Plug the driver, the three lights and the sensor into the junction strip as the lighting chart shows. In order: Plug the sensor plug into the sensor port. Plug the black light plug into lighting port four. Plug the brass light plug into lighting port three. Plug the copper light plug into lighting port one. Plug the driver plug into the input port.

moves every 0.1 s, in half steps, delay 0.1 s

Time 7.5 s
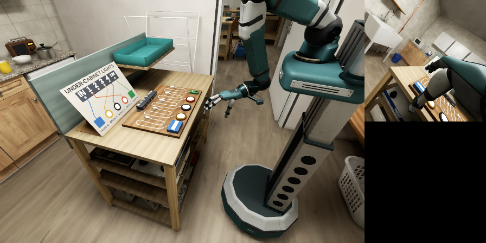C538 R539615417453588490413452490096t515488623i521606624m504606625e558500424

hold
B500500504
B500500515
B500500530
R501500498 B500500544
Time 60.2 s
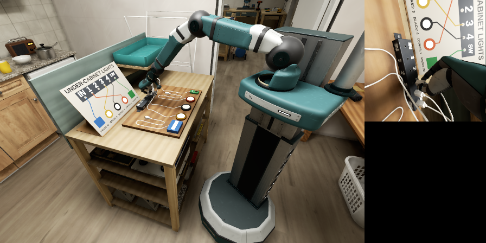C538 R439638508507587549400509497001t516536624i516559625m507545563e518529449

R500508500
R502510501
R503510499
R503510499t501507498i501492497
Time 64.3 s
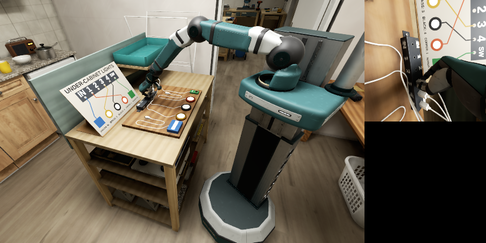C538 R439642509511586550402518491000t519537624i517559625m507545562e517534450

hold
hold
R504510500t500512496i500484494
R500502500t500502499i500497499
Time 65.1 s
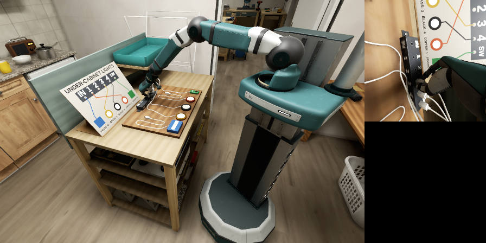C538 R439641509511586550402518491003t520535624i519561626m507545562e517534450

R511462477t496489500i496511499m500500507
R519452474499500502500i497505500m500500506
R532448480495510506500t498498500i498499500m500500506
R542450487492518512500m500499505
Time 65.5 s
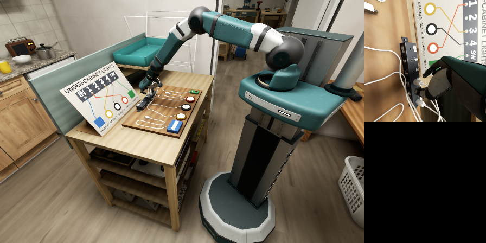C538 R441634505510586551402517490021t517523624i516574625m507544569e518523448

R542460496488526514500
R537474502488528516500
R530486508487530518500
R527490509487530518500
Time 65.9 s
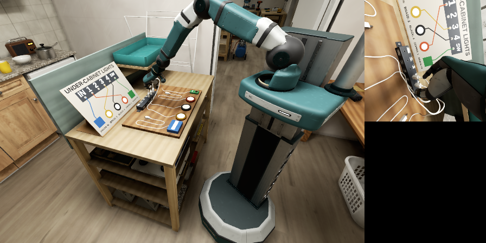C538 R450626503508590543400507506020t516522624i516571626m507543574e523511447

R528492511487530518500
R528494511486530520500
R525496512486530520500
R525498512486528520500
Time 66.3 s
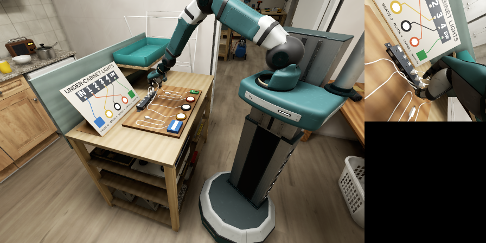C538 R455624504504595532404494528020t516522624i516571626m507543574e526507449

R525500512486528520500
R523498511488528521500
R522500513488528521500
R524502514488528521500
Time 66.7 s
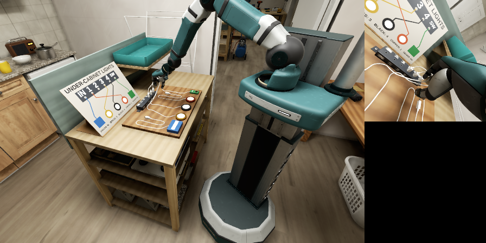C538 R460624506495597523414484548020t516522624i516571626m507543574e529506450

R524502514487528522500
R522504513487526522500
R522504513487526522500
R522506513485526522500
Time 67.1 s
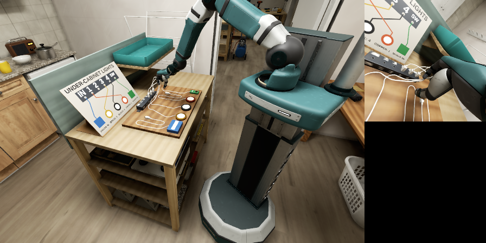C538 R464625509483597515429477566020t516522624i516571626m507543574e531506453

R522506513487526522500
R522508513486526524500
R522510515486526524500
R522510515486524524500
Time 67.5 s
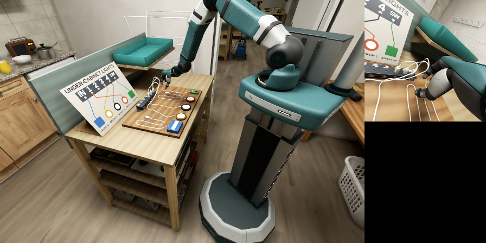C538 R468626511469594510447474581020t516522624i516571626m507543574e532507455

R522510515488524525500
R520510514487524527500
R520514514487524527500
R520514514487524527500
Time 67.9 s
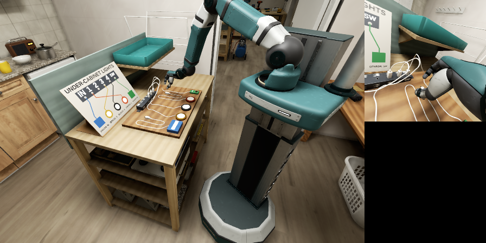C538 R471627514453588508467475591020t516522624i516571626m507543574e533510458

R519514516487522527500
R519516516487522527500
R519518516487522527500
R516522517487522527500
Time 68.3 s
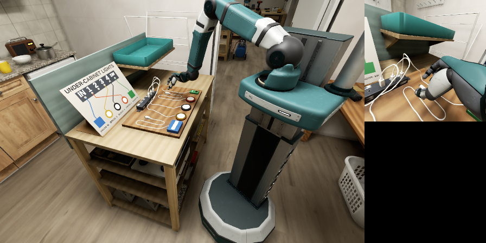C538 R474630517440579508485479597020t516522624i516571626m507543574e534515462

R514524518486520529500
R513524520486520529500
R513530520486520529500
R507536521488518530500
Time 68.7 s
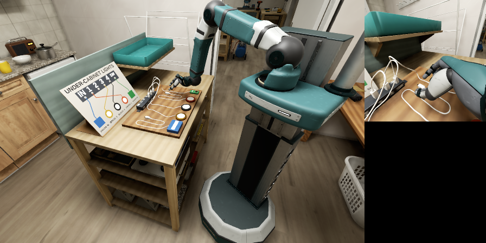C538 R477634520426566511504488599020t515522624i516571626m507543574e534522465

R498546523490514524500
R488550525492510516500
R483544521496504509500
R485530513
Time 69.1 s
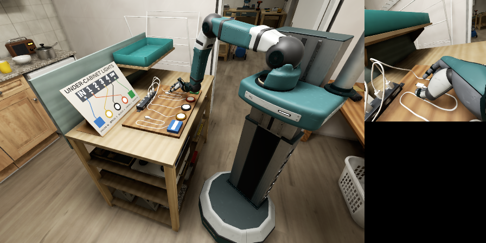C538 R476643526416552515517499599020t515522624i516571626m507543574e534535468

R493516505
R498504504
hold
hold
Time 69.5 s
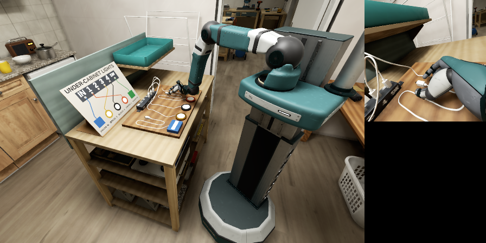C538 R474647527415550515518500598020t515522624i516571626m507543574e533540468

R493506510
R487514518
R487518518
R489518513
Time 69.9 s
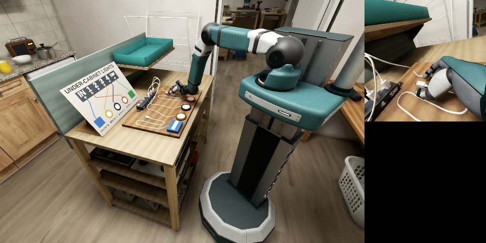C538 R472649529415550515518500598020t515522624i516571626m507543574e533543468

R495514506
R499510502
R502506501
hold
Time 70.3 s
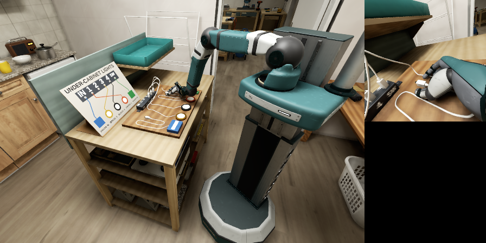C538 R471652531415550515517500598020t516522624i516571626m507543574e533547468

Ri499500500
Rt498501500
Rt498504500i499495500
hold
Rt499505500i500494500
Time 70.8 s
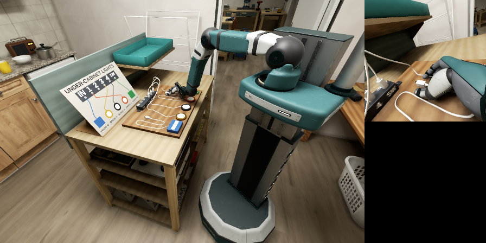C538 R471652531415550515518500598019t516523624i515570626m507543574e533547468

R501504498t499504500i500493499
Rt499504500i500493500
Rt499504500i500494500
Rt499505500i500495500
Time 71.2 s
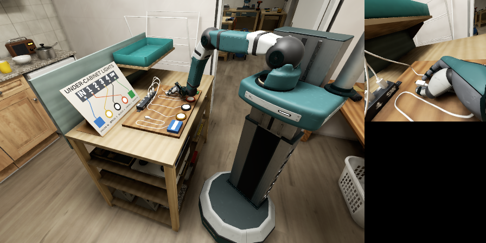C538 R471652531415550515518500598011t516527625i516564626m507543574e533547468

Rt499505500i500493500
Rt499505500i501492500
Rt499505500i501492500
Rt499505500i501491499
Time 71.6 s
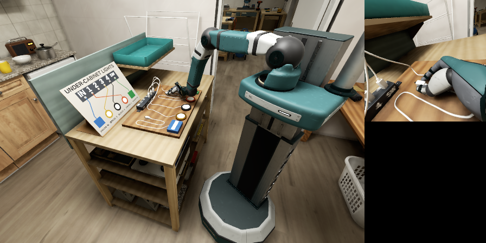C538 R471652531415550515518499598004t516532625i516559627m507543574e533547468

Rt499505498i501491497
Rt499512496i502484495m500500498
Rt500519494i503479492m500500497
Ri503479492m500500497
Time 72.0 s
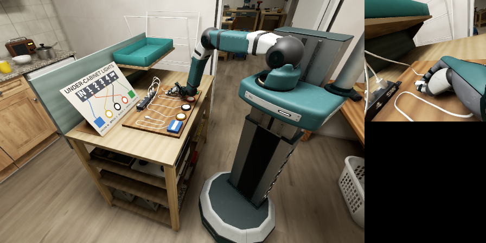C538 R471652531415550515518500598002t517533625i517556627m507543573e533547468

Rt500519494m500500497
Rm500500497
Rm500500497
hold
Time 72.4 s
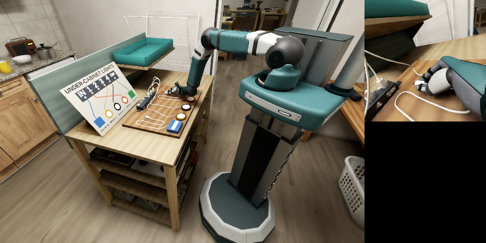C538 R471652531415550515518500598001t517533625i519555627m507543569e533547468

R500500500m500500497
R503488499
R506470496
R506452492501498498500t501513496i499484494m500500497
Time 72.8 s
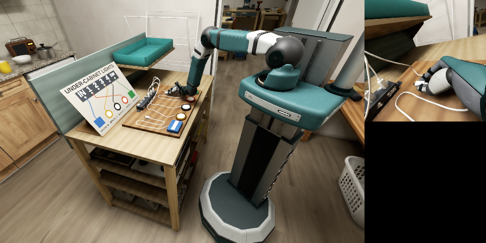C538 R471650531415550515518500598001t514534625i519555627m507543566e533546468

R505442485503496495500t502509498i499488496
R498432477507490486500i499488496m500501498
R493428470511484478500t503512497i502486496
R487436467515482474500t502514496i502485495m500501499
